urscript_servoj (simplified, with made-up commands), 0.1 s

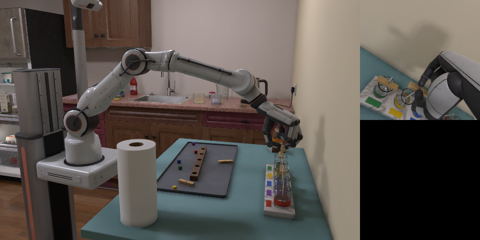R joints -11 40 65 -17 38 1, 867 159 131, 9 0 -100, 99 8 9, 2, tips 24 49 155, 26 81 157, 9 63 89, -15 60 80, -31 59 73. Torso joints 484. Base. Camera 938 -971 486, -39 89 -22, 92 40 0
servoj([-0.1882, 0.7052, 1.1425, -0.3034, 0.6592, 0.0183])
rq_move(252)
set_thumb([0.024, 0.049, 0.155])
set_index([0.026, 0.081, 0.157])
set_middle([0.009, 0.063, 0.089])
set_ring([-0.015, 0.060, 0.080])
set_little([-0.031, 0.059, 0.073])
set_torso([0.484])
set_base([0.000, 0.000, 0.0000])

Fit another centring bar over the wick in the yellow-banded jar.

servoj([-0.1867, 0.7151, 1.1664, -0.2877, 0.6177, 0.0203])
rq_move(255)
set_thumb([0.025, 0.053, 0.153])
set_index([0.027, 0.076, 0.155])
set_middle([0.009, 0.063, 0.090])
set_little([-0.030, 0.059, 0.073])
set_base([0.000, 0.000, 0.0001])
